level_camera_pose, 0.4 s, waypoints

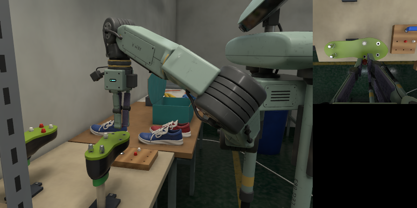R -104 190 666, -3 100 -1, 27 1 96, 12. Camera 420, 0 21 98, 100 0 0
R474547416497600499527501596012

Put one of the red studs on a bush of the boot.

R474550416500600499525501597003
